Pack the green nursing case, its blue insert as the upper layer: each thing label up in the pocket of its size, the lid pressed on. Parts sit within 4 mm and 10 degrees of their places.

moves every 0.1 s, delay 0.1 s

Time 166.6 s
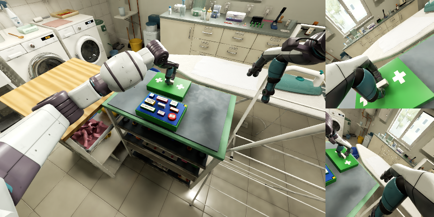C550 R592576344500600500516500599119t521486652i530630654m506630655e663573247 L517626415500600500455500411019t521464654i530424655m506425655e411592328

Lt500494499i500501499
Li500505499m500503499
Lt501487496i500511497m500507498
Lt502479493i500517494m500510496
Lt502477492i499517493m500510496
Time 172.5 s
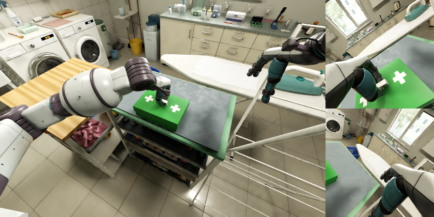C550 R592576343500600500516500599119t521486652i530630654m506630655e663573247 L505616363500600503454502411012t521461653i529428654m506428654e383593312

hold
L499500500499500501500
hold
L500499500
hold
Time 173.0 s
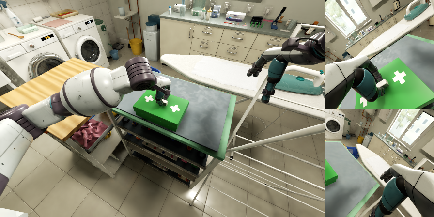C550 R592576343500600500516500599119t521486652i530630654m506630655e663573247 L505616363499600502454501411012t521461653i529428655m506428655e384592312

hold
hold
hold
L499498500
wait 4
L500499500t501488497i500508498m500504499
L500500500t499500500i500501500m500501500
Lt500501500i500499500m500499500
hold
Lt500500499i500499499m500499499
Lt500501500m500499500
Lt500504500i500495500m500494500
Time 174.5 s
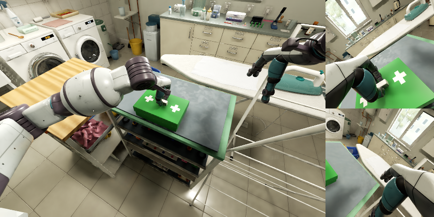C550 R592576343500600500516500599119t521486652i530630654m506630655e663573247 L505616363499600502454501411017t521463653i530426655m506426655e384593312

L499499500t500508500i500489500m500490500
L500497500t500510500i500488500m500488500
L500494500t500510500i500488500m500489500
L500488500t500510500i500489500m500489500
L500481500t500511500i500489500m500490500
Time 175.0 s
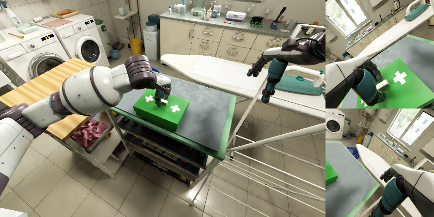C550 R592576343500600500516500599119t521486652i530630654m506630655e663573247 L505615363499600502454501411043t521475653i530411654m506411655e384592313

L501470500t500511500i500490500m500489500
L500462499t500509500i500491500m500491500e504482513
L497457494499500500500t500505500e501478512
L494458488t500501500e499480509
L492467485498500500500e497485505
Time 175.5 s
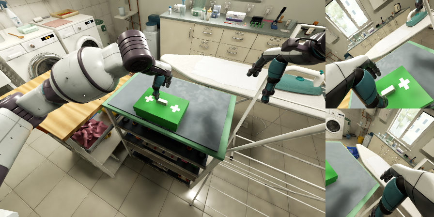C550 R592576344499600500516500599119t521486652i530630654m506630655e663573247 L504596361500600502454501411071t521488653i530397654m506397655e385585318

L492478486e496489503
L495489492
L499497498499500500500
hold
hold
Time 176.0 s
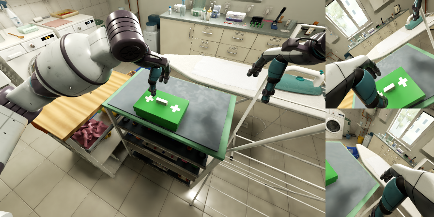C550 R592576343500600500516500599119t521486652i530630654m506630655e663573247 L501588356500600500454500411070t521488653i530397654m506397655e384580319

hold
hold
hold
L500500500
hold
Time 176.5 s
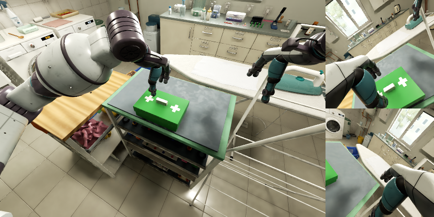C550 R592576343500600500516500599119t521486652i530630654m506630655e663573247 L501588356500600499454500411070t521488653i530397654m506397655e384580319

hold
hold
hold
hold
hold
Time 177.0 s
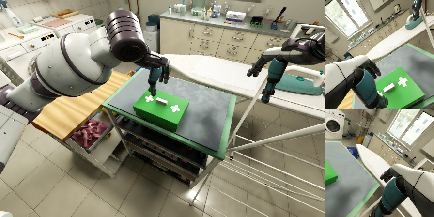C550 R592576343500600500516500599119t521486652i530630654m506630655e663573247 L501588356500600499454499411070t521488653i530397654m506397655e384580319

done
